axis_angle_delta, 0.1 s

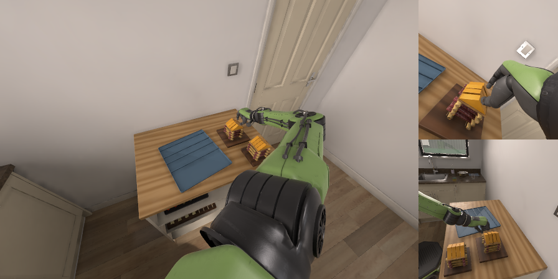R 384 -751 181, 32 -18 -93, 84 -41 36, 14, tips 15 27 124, 15 68 126, 7 43 66, -10 41 59. Base. Head -52 46. Camera 99 -64 753, 43 -55 -72, -79 -61 0

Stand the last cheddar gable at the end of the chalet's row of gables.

position: -0.5 1.2 1.7; rotation: 0.56 0.30 0.78 8.1; gripper: 1.3; thumb: 0.0 -0.1 0.0; index: 0.0 0.0 -0.1; middle: -0.1 0.1 0.6; ring: 0.0 -0.1 0.6
base: 0.0 0.0 0.0
